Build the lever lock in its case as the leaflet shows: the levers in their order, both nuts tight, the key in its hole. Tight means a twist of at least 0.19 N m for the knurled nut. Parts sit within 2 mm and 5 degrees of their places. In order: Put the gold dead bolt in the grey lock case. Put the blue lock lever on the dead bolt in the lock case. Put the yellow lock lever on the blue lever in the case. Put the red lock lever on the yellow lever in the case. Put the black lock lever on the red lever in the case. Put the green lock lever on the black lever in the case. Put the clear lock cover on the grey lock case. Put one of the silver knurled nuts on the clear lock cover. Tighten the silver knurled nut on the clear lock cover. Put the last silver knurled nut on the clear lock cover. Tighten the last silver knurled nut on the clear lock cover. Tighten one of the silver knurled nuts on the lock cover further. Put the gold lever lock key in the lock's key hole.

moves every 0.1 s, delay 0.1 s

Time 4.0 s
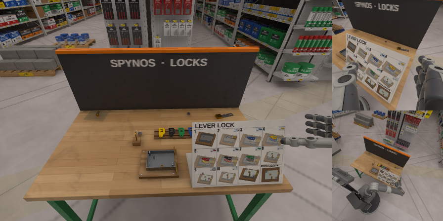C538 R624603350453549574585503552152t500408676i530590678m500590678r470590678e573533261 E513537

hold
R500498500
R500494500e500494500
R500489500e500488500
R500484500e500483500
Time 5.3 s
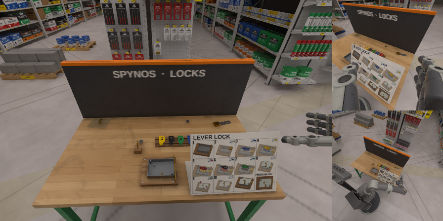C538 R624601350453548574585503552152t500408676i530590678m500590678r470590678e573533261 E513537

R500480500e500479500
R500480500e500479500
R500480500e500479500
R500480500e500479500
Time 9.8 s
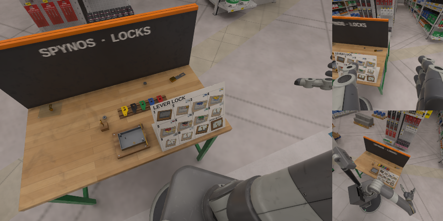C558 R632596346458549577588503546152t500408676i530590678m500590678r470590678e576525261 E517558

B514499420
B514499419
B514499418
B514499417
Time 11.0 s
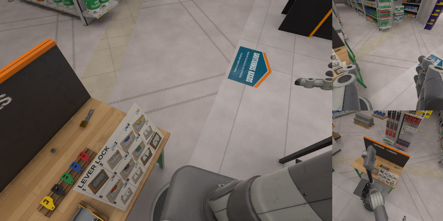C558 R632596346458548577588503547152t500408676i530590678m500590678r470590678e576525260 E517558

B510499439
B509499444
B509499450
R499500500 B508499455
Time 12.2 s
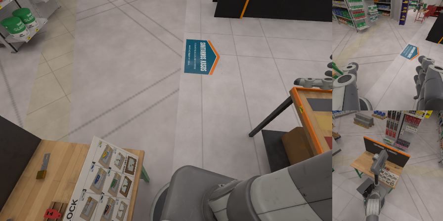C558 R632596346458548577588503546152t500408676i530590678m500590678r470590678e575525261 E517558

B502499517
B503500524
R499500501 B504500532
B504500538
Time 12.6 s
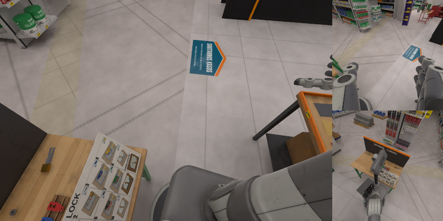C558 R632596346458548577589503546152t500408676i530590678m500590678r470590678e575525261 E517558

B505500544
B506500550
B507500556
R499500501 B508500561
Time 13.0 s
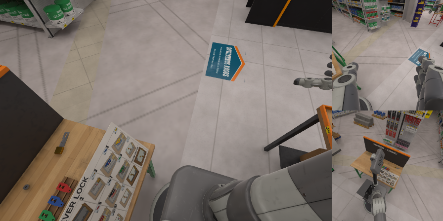C558 R632596346458548577588503546152t500408676i530590678m500590678r470590678e575525261 E517558

B509500566
B509500570
B509500574
B510500578
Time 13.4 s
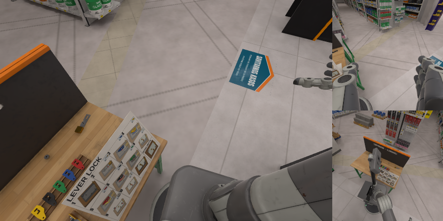C558 R631596347458548577588503547152t500408676i530590678m500590678r470590678e575525261 E517558

B510500581
R499500501 B510500584
B511500585
B511500587
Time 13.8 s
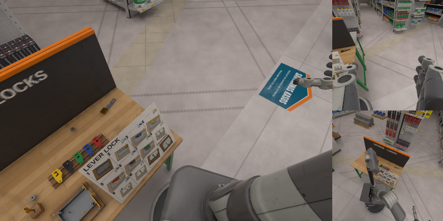C558 R631596347458548577588503547152t500408676i530590678m500590678r470590678e575525261 E517558

B511500587
B511500587
B511500586
B511500585
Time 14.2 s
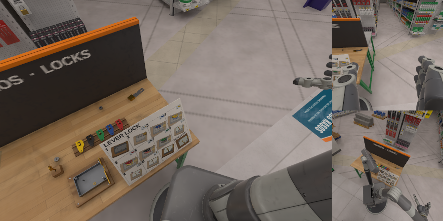C558 R631596347458548577588503547152t500408676i530590678m500590678r470590678e575525261 E517558

B510500583
B510500581
B510500576
B510500573
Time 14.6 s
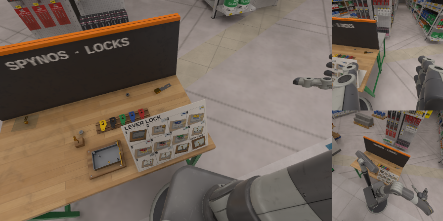C558 R631596347458549577588503547152t500408676i530590678m500590678r470590678e575525261 E517558

R501500500 B509500569
B508500564
B507500558
B507500552
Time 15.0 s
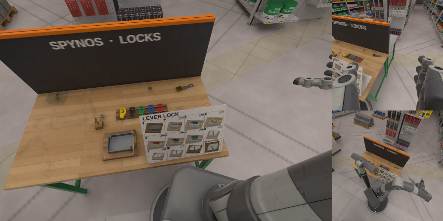C558 R632596347458549577588503547152t500408676i530590678m500590678r470590678e575525261 E517558

R500500499 B507500546
B506500540
B504500533
B503500525
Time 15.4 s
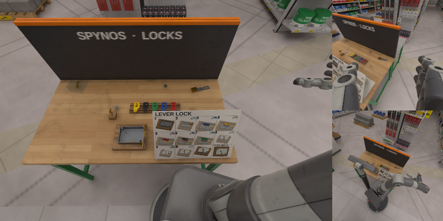C558 R631596346458549577588503546152t500408676i530590678m500590678r470590678e575525260 E517558

R501499499 B503500517
R502500499 B502500510
hold
hold
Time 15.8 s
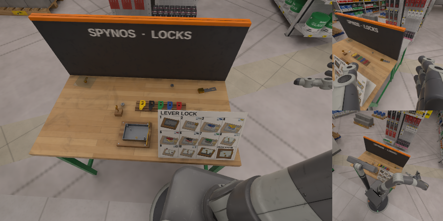C558 R632596346458549577588503546152t500408676i530590678m500590678r470590678e575525260 E517558

R499500500t500501500i500499500m500499500r500499500 B500500500
R498503503498501501500t500509500i500491500m500491500r500491500
R496506506496503503500t500512500i500488500m500488500r500488500
R491511511494506507500t500511499i500489499m500489499r500489499
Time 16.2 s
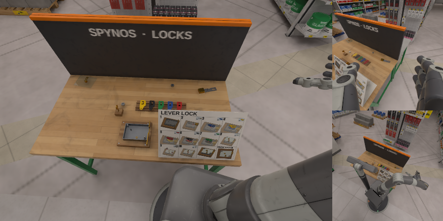C558 R631597347459550576589507544143t500416677i530581679m500581679r470581679e575525261 E517558

R487517516491509510500t500508499i500490499m500490499r500490499
R482524523486513513500t500507500i500489500m500489500r500489500
R478529529483517515500t500506500i500488500m500488500r500488500
R474533533482521517500t500507500i500488500m500488500r500488500
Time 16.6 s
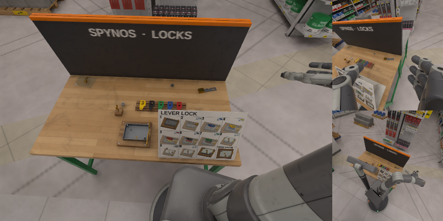C558 R624608357462556573592531523120t500425676i530568678m500568678r470568678e572525264 E517558

R472537536481524519500t500507499i500488500m500488500r500488500
R472538536481525518500t500508499i500488500m500488500r500488500
R473537536482525517500t500509500i500495500m500495500r500495500
R472536535483526517500t500510500i500495500m500495500r500495500
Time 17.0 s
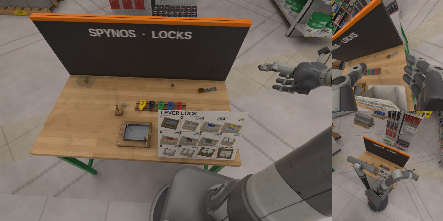C558 R612624373470567568579557479098t500433676i530555678m500555678r470555678e570526271 E517558

R472537535483528517500t500511500i500496500m500496500r500496500
R473537535485528515500t500511500
R473536535486528514500t500505500i500496500m500496500r500496500
R474534534487528513500t500501500i500499500m500499500r500499500
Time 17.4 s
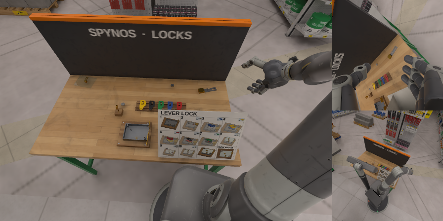C558 R601641388479576561545563438083t500444676i530551678m500551678r470551678e568529282 E517558

R475533533489527512500t500504500i500497500m500497500r500497500
R475533532489527512500t500516499i500492500m500492500r500492500
R476532532490527511500t500503500i500501500m500501500r500501500
R476532532491528510500i500503500m500503500r500503500
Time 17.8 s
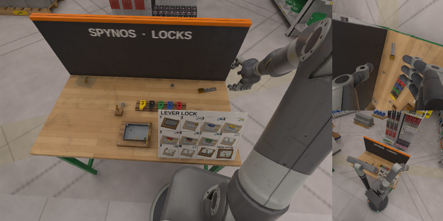C558 R590655402487583555503556417070t500452676i530546678m500546678r470546678e562535298 E517558

R475533531492528510500
R475533531492528509500
R476533531492529509500
R476532531493529508500
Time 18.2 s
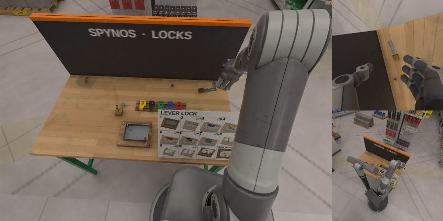C558 R580670416496588547459542419079t500448676i530550678m500550678r470550678e548547315 E517558

R479531528493528507500
R485524520494522505500
R490517513495516504500
R494514509496513504500
